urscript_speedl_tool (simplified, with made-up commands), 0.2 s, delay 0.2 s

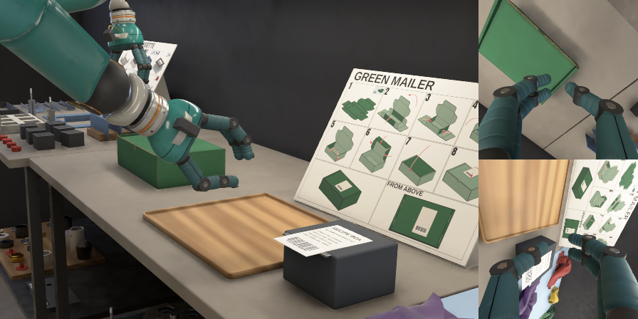R -4 228 931, 74 54 41, 34 -82 47, 28, tips 0 -23 146, 12 22 147, -12 22 146. L -262 186 1568, 11 98 -14, -92 15 37, 19, tips 0 19 145, 12 -18 146, -12 -18 146. Base. Camera 385, 0 23 97, 100 -1 0

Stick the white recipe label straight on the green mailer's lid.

right: speedl(in_tool([-0.182, -0.073, -0.063, -0.11, 0.03, 0.31]), a=5)
right: rq_move(200)
right: set_thumb([0.000, 0.000, 0.000])
right: set_index([0.000, 0.000, 0.000])
right: set_middle([0.000, 0.000, 0.000])
left: speedl(in_tool([0.000, 0.000, 0.000, 0.00, 0.00, 0.00]), a=5)
left: rq_move(216)
left: set_thumb([0.000, 0.000, 0.000])
left: set_index([0.000, 0.000, 0.000])
left: set_middle([0.000, 0.000, 0.000])
set_base([0.000, 0.000, 0.00])
